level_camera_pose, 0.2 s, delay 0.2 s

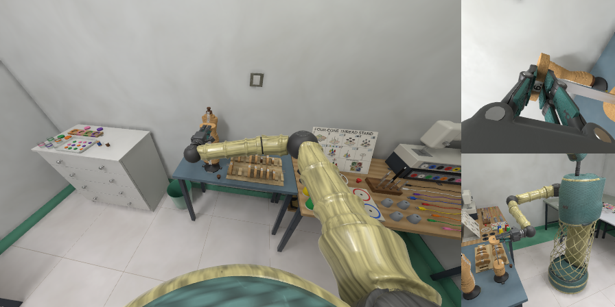R -141 476 789, 17 0 99, 0 100 0, 15. Base. Head -10 40. Camera 819, 0 64 77, 100 0 0
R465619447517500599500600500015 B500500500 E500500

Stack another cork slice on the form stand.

R465622447517500599500600500000
